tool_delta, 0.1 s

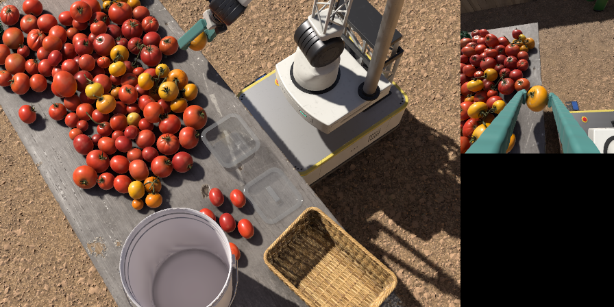R -242 1784 1287, -35 87 34, 88 18 44, 77. Camera 1895, -6 91 41, 100 7 0

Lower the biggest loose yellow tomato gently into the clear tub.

R508498463504500485496
